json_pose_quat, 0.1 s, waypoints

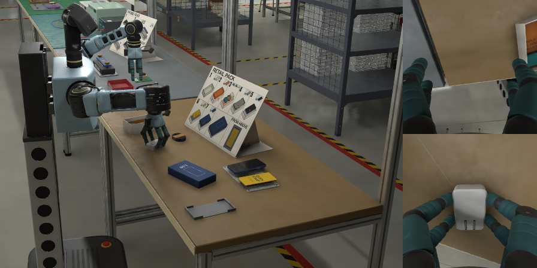R 357 -44 22, 0 0 -100, 64 -77 0, 39, tips 19 -28 131, 19 28 131, -19 28 131, -19 -28 131. L 330 387 197, 0 0 -100, 0 -100 0, 112, tips 19 66 131, 19 -66 131, -19 -66 131, -19 66 131. Base. Camera 41 -2232 962, 21 90 -38, 97 -22 1
{"right": {"position": [0.357, -0.044, 0.022], "rotation": [0.001, -0.940, -0.341, 0.001], "gripper": 0.039, "thumb": [0.019, -0.028, 0.131], "index": [0.019, 0.028, 0.131], "middle": [-0.019, 0.028, 0.131], "ring": [-0.019, -0.028, 0.131]}, "left": {"position": [0.330, 0.387, 0.197], "rotation": [0.001, 1.000, 0.000, -0.001], "gripper": 0.112, "thumb": [0.019, 0.066, 0.131], "index": [0.019, -0.066, 0.131], "middle": [-0.019, -0.066, 0.131], "ring": [-0.019, 0.066, 0.131]}, "base": [0.000, 0.000, 0.000]}

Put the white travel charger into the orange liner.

{"right": {"position": [0.357, -0.042, 0.046], "gripper": 0.024, "thumb": [0.019, -0.021, 0.129], "index": [0.019, 0.016, 0.128], "middle": [-0.019, 0.017, 0.128], "ring": [-0.019, -0.016, 0.128]}, "left": {"rotation": [0.000, 1.000, 0.000, -0.001]}, "base": [0.000, 0.000, -0.001]}
